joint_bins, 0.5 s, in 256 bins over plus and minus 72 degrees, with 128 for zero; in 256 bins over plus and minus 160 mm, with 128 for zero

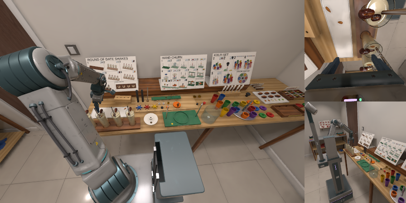R joints 53 26 -28 110 37 50 77, 243 -448 184, 28 1 -96, -2 100 0, 100. Torso joints 525. Base. Head -95 47. Camera -84 71 736, -6 -69 -73, -100 8 0

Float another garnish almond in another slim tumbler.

130 131 130 131 133 123 123 232 128 128 128 128 128 128
